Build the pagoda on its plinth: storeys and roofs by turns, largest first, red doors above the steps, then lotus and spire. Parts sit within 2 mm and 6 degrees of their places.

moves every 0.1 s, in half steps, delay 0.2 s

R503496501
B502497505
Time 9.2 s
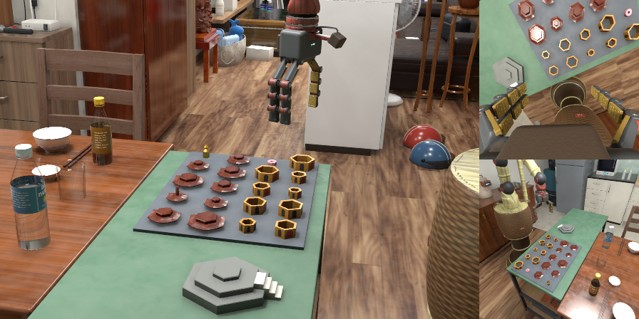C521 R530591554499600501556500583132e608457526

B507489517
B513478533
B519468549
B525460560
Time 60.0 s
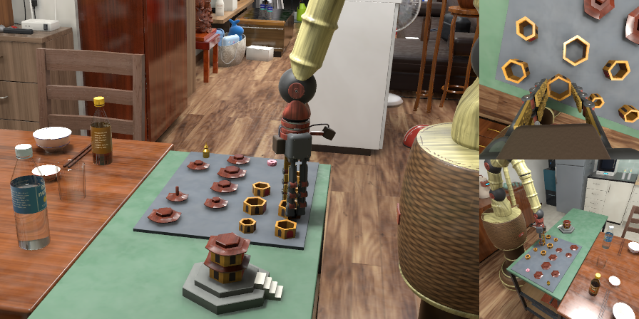C521 R531650572499600501476499597051e570484566

R493460483501502502500
R486448467500506500500
R476440449500516500500
R469436435500526500500
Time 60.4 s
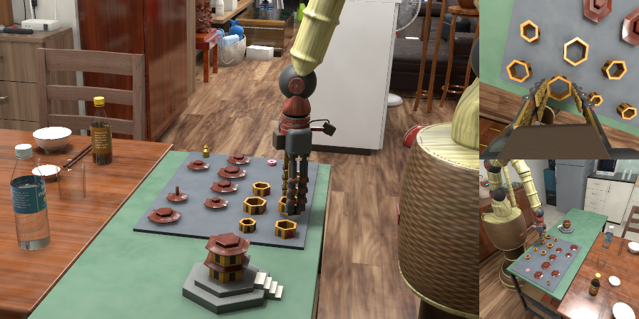C521 R531646571499600501476499597051e573481564

R465438426497532499500
R465440424497536499500
R462442423497536499500
R463446420498536501500
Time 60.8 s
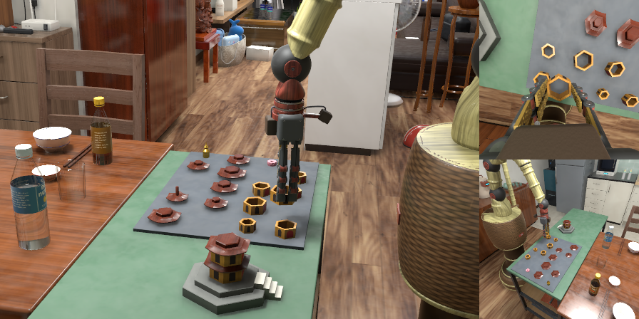C521 R524634557499600502492498600051e578474556

R461452416498536501500
R461458415498536501500
R460466413498536501500
R457472412496536502500
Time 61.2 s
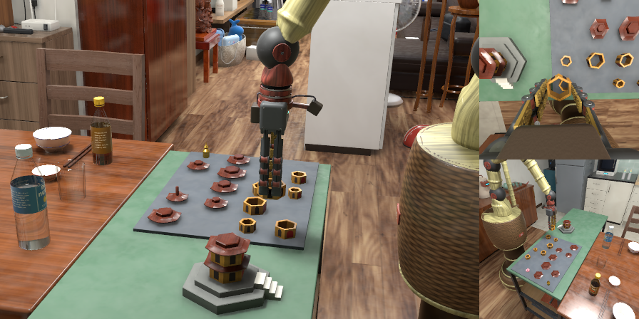C521 R516623540499600502519499598051e581471548

R459480411496536502500
R458488409498534501500
R458496409498534501500
R459502411498534501500
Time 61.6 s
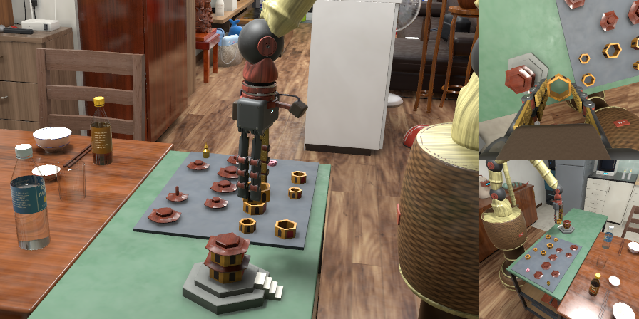C521 R507617521499600501544500590051e578472540

R463508420496524502500
R469514435498514501500
R480518459
R491516480498502501500
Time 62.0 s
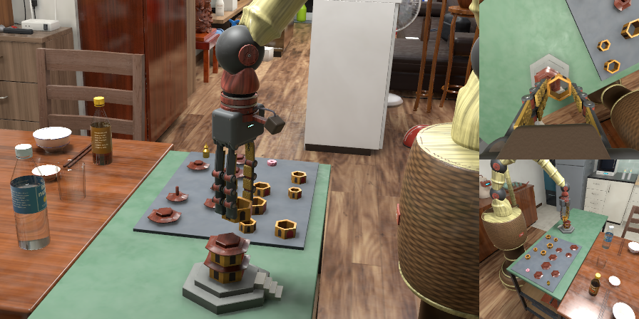C521 R498618502500600501563499578051e571478530

R500508496
R503500501
hold
hold
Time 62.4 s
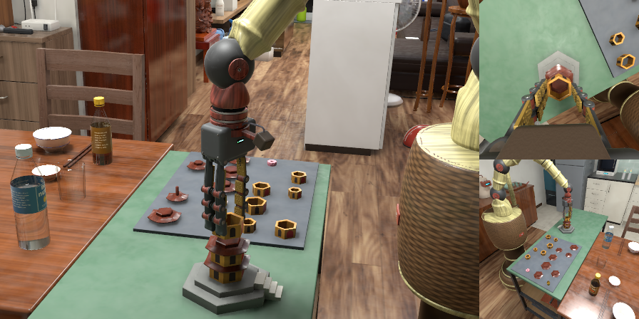C521 R495622495500600501565500576051e568482527

Re489500496
hold
hold
hold
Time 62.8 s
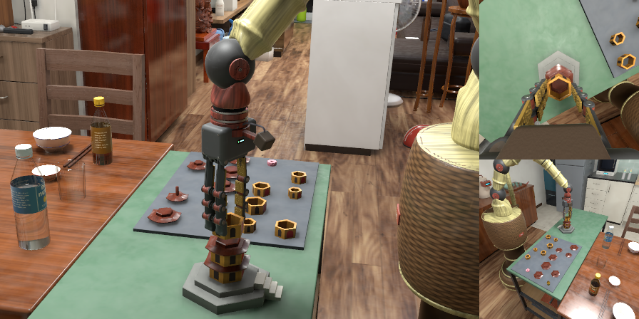C521 R495622495499600500565500576051e568482527

hold
hold
hold
R501494502
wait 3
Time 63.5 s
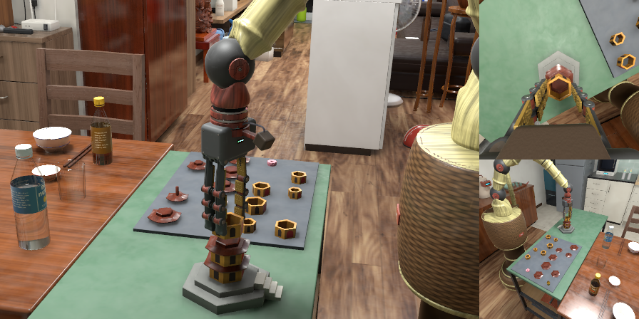C521 R495622496499600500565500576051e567482527

R505508502
R505518502
R503520503
R501512502
R503508501
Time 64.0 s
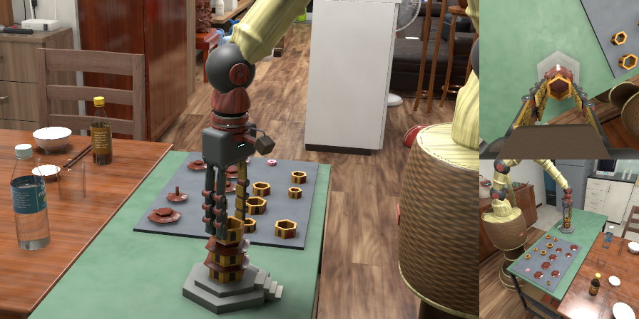C521 R495625496499600500565500576051e567483526

R503506501
R503506501
R501502502498500501510
hold
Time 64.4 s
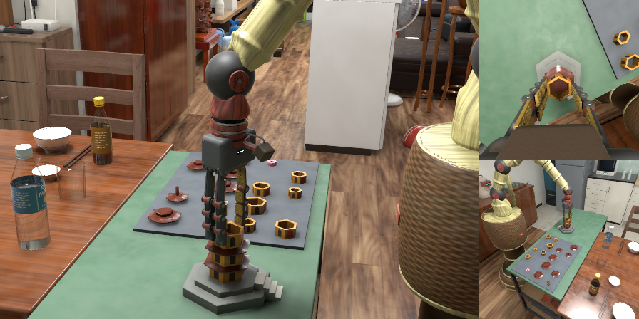C521 R495627496499600500565500576051e565484526

hold
hold
hold
R503496501
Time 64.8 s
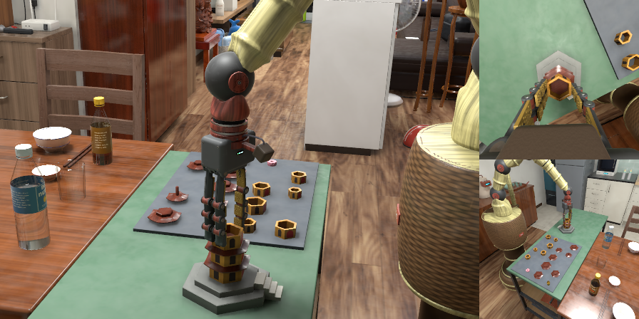C521 R495628496499600500565501576053e565485526

hold
hold
R503484501
R502474506
R503470523
